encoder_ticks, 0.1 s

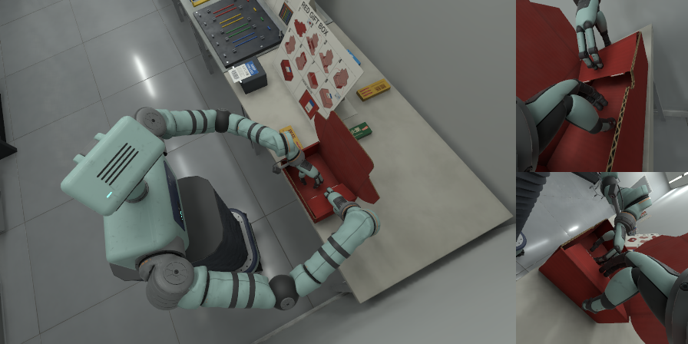R joints 60 32 -23 68 119 -107 -37, 575 -126 913, 10 11 -99, -17 98 9, 57, tips 13 4 105, 18 73 105, 4 74 105. L joints 51 25 -39 94 66 -71 41, 535 -16 867, -4 -27 -96, -79 60 -14, 25, tips 13 -21 104, 18 -59 105, 4 -59 105. Torso joints 229. Base. Camera 350 -337 1859, 1 40 -92, 95 -29 -11
2735,2413,1782,2827,3406,836,1625,57,13,4,105,18,73,105,4,74,105,2627,2335,1604,3113,2796,1237,2510,25,13,-21,104,18,-59,105,4,-59,105,229,0,0,2048

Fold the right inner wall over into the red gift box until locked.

2709,2409,1788,2872,3348,876,1605,48,13,8,105,18,67,105,4,69,105,2617,2332,1601,3106,2787,1252,2498,34,12,-12,105,18,-59,106,4,-59,105,228,0,0,2048
